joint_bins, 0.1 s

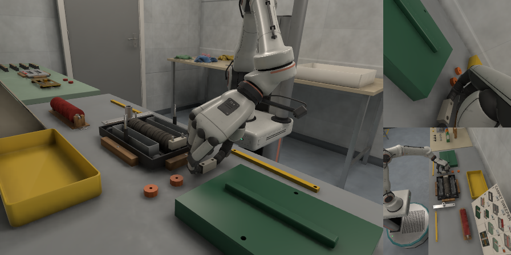R joints -43 23 99 -68 61 51, 594 304 828, 2 -35 -94, 100 0 2, 33, tips 20 27 162, 22 102 165, 9 62 99, -14 57 86, -31 56 79. Torso joints 362. Camera 1016 686 1145, -65 -67 -35, -73 68 4

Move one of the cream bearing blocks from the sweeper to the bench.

128 124 126 130 133 121 69 128 128 128 128 129 128 128 128 128 128 128 129 128 128 129 128
